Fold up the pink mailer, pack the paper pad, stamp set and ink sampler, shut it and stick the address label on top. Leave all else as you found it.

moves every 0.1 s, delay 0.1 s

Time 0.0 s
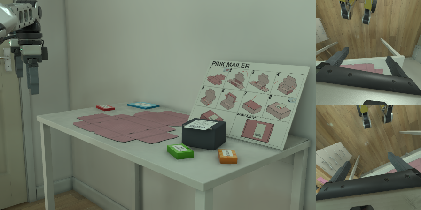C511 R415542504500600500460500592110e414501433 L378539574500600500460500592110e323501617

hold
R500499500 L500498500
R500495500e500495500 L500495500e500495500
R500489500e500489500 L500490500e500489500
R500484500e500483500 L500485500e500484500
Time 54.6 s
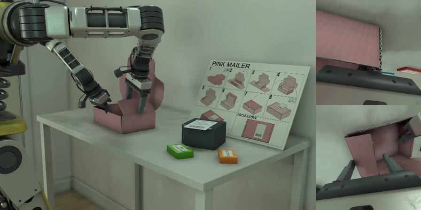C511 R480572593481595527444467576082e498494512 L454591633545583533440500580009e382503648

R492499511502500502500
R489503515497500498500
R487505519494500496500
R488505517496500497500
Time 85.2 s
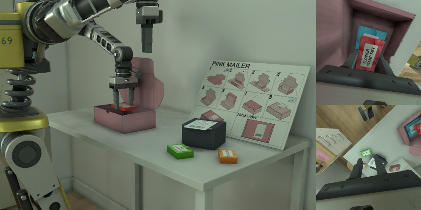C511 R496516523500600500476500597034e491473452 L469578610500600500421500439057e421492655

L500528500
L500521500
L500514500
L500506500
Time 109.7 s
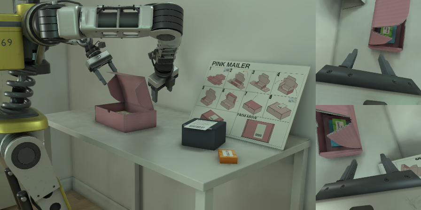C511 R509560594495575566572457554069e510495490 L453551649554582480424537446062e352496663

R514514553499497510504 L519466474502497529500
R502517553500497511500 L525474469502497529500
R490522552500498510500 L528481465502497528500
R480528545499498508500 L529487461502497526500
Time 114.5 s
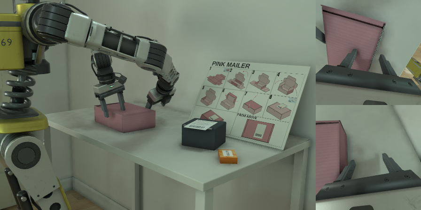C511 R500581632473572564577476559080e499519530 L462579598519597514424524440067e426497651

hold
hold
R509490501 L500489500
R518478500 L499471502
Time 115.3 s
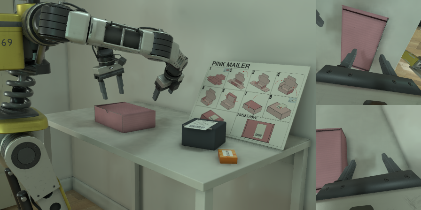C511 R509564626474572564577475559077e504511525 L459560605515598511423519439066e418487657

R521498441502496499500e513497445 L476454536496500506500
R520501439505493499490 L472454534495500507500
R520502439507491498500 L468454531495500507500
R519501440509489497490 L466454529496500506500
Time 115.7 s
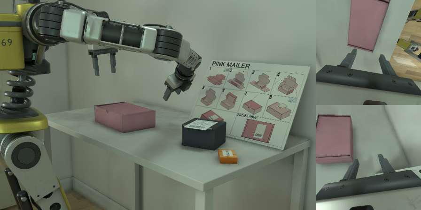C511 R518563601471569566572471563058e509509502 L448540620506600504421507439066e394478665

R518499440510487496500 L464455527497500505500
R517498439511486496491 L464457526498500504500
R516499439511486496500 L470464523
R516500439510486496493 L478474518
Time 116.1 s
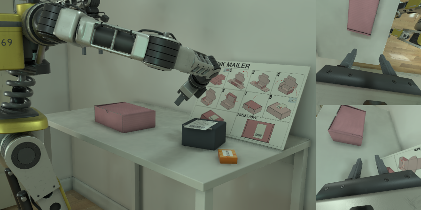C511 R526562571461560570555455570039e505514477 L432519633501600499421500439066e369478666

R517501439509487497500e492499477 L488486510
R517502439508489497500
R517504439506492498500
R517505439504495499500
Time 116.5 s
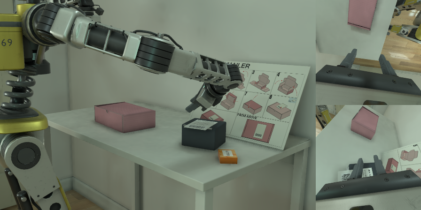C511 R532562548453554570543445572032e502514470 L429516635500600500421500439066e366479665

R517507441502497499500
R515508447
R507510467
R499510488
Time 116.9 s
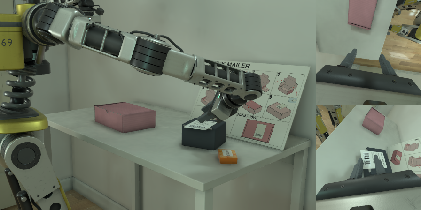C511 R539565524451552570540442571032e500514465 L429516635500600500421500438066e366478665

R497507500
hold
R500501501
hold
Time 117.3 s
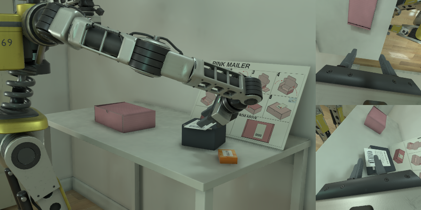C511 R538568523451553569540442572032e499515465 L429516635500600500421500438066e366478665

R499501501
R495504507
R490508513
R488510515
R488511514500501500500
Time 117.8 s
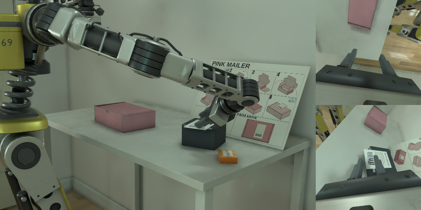C511 R536570526451553569539443572032e499516465 L429516635500600500421500438066e366478665

R490510512
R493507510
R496502506
R498497503500500500468
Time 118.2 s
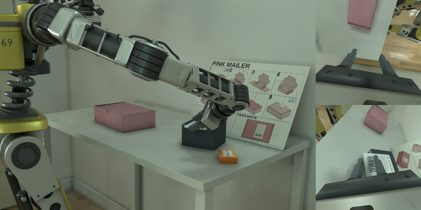C511 R532574531451553570540442571032e498518464 L429516635500600500421500438066e366478665

R500494500
R501493500e502494499
R499502497
hold
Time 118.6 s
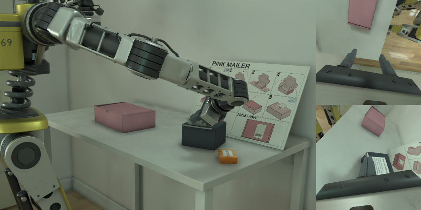C511 R532570533452552571540441570000e498516463 L429516635500600500421500438066e366478665

hold
hold
hold
R499497497
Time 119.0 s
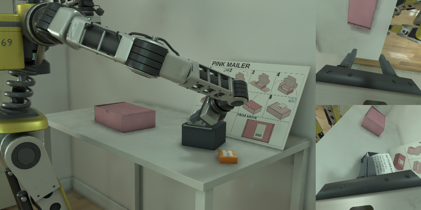C511 R532570533452551571540440570000e498516463 L429516635500600500421500438066e366478665

R500487498
R502477502
R502472504
R502469505
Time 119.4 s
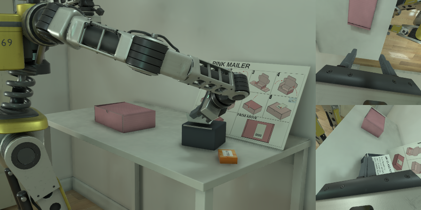C511 R532565532452552570540442571000e498513461 L429516635500600500421500439066e366478665

R503467506
R503469505
R502474504
R501484502
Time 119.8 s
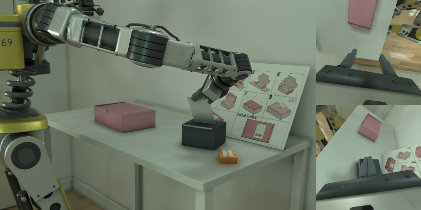C511 R533551535452553570540443571000e499509460 L429516635500600500421500438066e366478665

R501494501
hold
hold
R488495509
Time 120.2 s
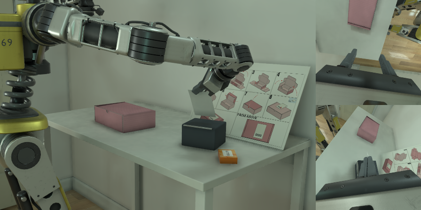C511 R534547535452553570540443571000e499508460 L429516635500600500421500438066e366478665

R474491519
R462490528500504500500
R455492534500509500500e488491480
R452494537500513500500e488489481
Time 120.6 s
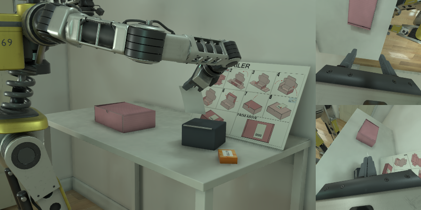C511 R524544543453553571542443571000e496507456 L429516635500600500421500438066e366478665

R452497538500516500500
R453501539500517500500
R455504539500517500500
R463504536501514500500
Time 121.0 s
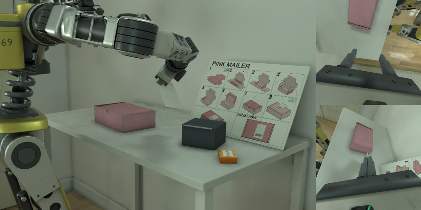C511 R504543559469554579556443560000e492504450 L429516635500600500421500438066e366478665

R472503532501510500500e513500517
R476504530501508501500e516499522
R474503536501505501500
R470501546
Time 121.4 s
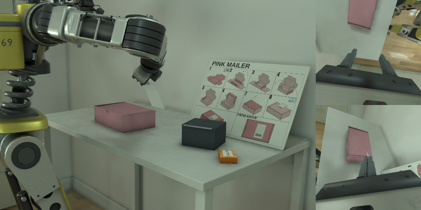C511 R490545574483553583565443550000e497504457 L429516635500600500421500438066e366478665

R469499554500501500500
R471498556
R472498553
R474500549e502520560
